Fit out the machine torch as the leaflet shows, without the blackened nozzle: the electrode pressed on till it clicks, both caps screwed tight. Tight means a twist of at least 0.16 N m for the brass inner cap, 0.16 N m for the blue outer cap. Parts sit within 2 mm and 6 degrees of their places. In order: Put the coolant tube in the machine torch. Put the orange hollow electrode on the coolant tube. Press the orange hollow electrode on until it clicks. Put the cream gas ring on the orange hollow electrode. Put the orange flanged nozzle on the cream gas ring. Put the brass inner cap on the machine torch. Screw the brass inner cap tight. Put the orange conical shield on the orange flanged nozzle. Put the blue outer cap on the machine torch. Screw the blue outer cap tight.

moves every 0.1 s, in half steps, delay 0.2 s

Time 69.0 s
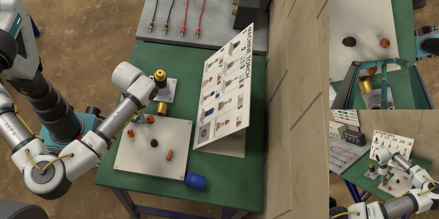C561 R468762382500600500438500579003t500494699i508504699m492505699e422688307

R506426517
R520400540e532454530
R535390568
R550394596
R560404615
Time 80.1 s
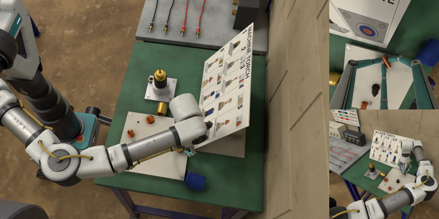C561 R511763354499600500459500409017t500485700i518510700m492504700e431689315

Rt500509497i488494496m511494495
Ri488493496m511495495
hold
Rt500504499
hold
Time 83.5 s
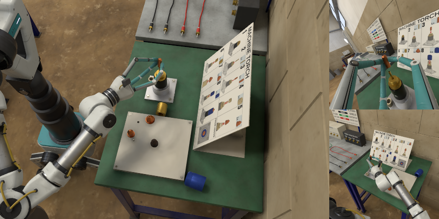C561 R489723421571503570540581456010t500491698i517509699m495500699e386727298

hold
hold
Rm510498497
hold
hold
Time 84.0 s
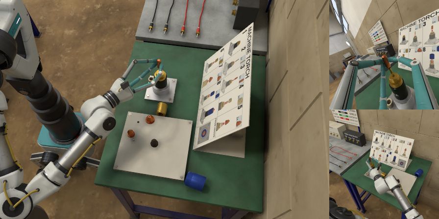C561 R488725422572500570541581458010t500491698i517509699m495500699e384731300

hold
R500498503
hold
hold
hold
hold
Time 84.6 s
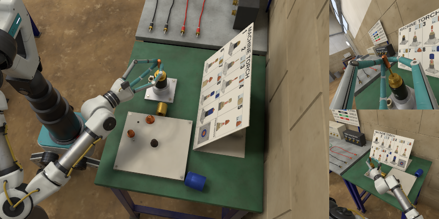C561 R489725422572500570541581458010t500491698i517509699m494500699e384731300

R497498503497500500500
R499498504494500503500
R499498504492500506500
R499496504492500506500
R499498504493500505500
R497504503
R497510503
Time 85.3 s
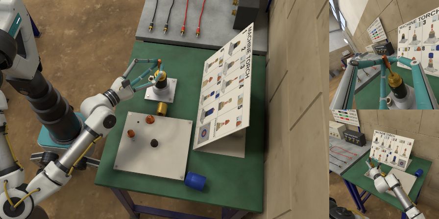C561 R489726422572505569539580454010t500491698i517509699m494500699e386728299

R497512503
R497512503
R499512504
R497512503
R497512503
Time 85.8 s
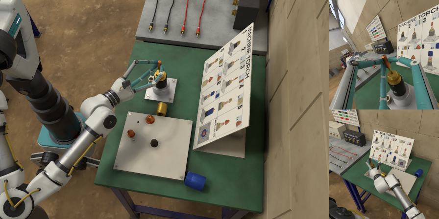C561 R489728422572506569538580454010t500491698i517509699m494500699e386729299

R499512501
R499512501
R499512501
R497510503
R497510503
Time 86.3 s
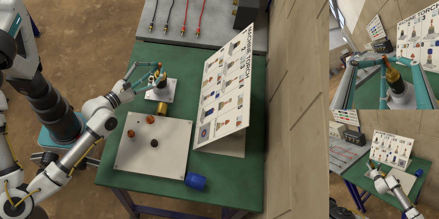C561 R489731422572506569539580454010t500491698i517509699m494500699e385730299

R499510504e494504500
R499512504e494504500
R497512503e494504500
R497510503e494500497
Re497498497
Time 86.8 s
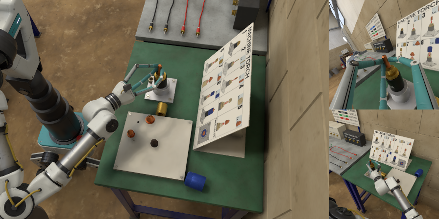C561 R489734422572506570539580454010t500491698i517509699m495500699e384731300

Ri487495496m510499497
R499498501
R499496501
hold
hold
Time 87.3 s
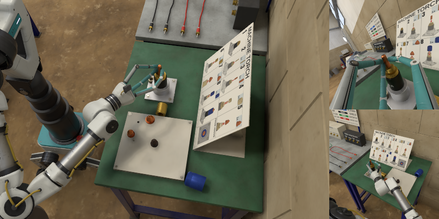C561 R489734422572506569539580454009t500491698i517509699m495500699e384732300

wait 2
Rt500502499i492497498m506499498
Rt500501500i499499500m501500500
R499498504t500499500i501500500m499500500
Rt500498500i501501500m499501500
Rt500498500i501501500m498502500
